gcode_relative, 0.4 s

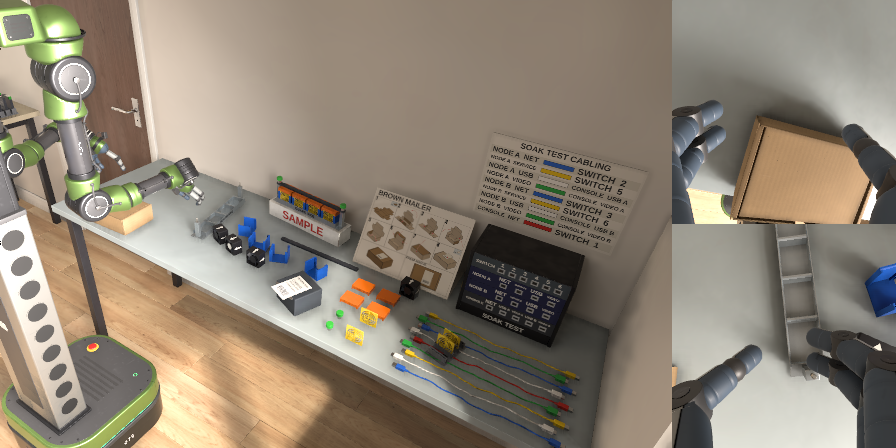R 516 -181 156, 52 9 -85, 16 -99 0, 37, tips 0 -27 146, 12 27 146, -12 26 147. L 483 249 171, 33 -10 -94, 26 -95 20, 99, tips 0 58 146, 12 -58 147, -12 -57 146. Base. Camera -670 -1455 1143, 75 40 -54, 51 -86 7

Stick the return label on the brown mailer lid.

T1 G91 G1 X-35.6 Y-100.1 Z-2.7 A-13.8 B-2.8 C6.6 S36.3
T2 G91 G1 X0.0 Y0.0 Z0.0 A0.0 B0.0 C0.0 S98.7
